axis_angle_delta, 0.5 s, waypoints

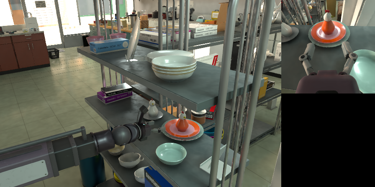R 613 510 100, 60 77 -19, 79 -61 0, 58. Camera 732 -303 599, -21 90 -39, 98 21 -4

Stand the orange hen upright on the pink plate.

position: -0.4 -0.4 0.1; rotation: -0.36 -0.92 0.16 0.1
